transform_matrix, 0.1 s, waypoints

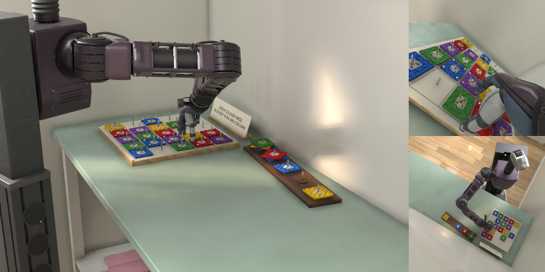R 479 -33 52, -7 1 -100, 35 94 -1, 67, tips 13 -1 104, 20 79 105, 6 79 105, -8 34 51, -18 34 46. Base. Camera -774 -1384 717, 66 67 -34, 71 -70 -1
matrix: -0.936 0.347 -0.065 0.479 0.347 0.938 0.015 -0.033 0.066 -0.009 -0.998 0.052; gripper: 0.067; thumb: 0.013 -0.001 0.104; index: 0.020 0.079 0.105; middle: 0.006 0.079 0.105; ring: -0.008 0.034 0.051; little: -0.018 0.034 0.046
base: 0.000 0.000 0.000

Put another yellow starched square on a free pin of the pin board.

matrix: -0.936 0.347 -0.064 0.479 0.347 0.938 0.013 -0.040 0.065 -0.010 -0.998 0.067; gripper: 0.070; thumb: 0.013 -0.002 0.104; index: 0.020 0.080 0.105; middle: 0.005 0.081 0.105; ring: -0.008 0.035 0.054; little: -0.018 0.032 0.048
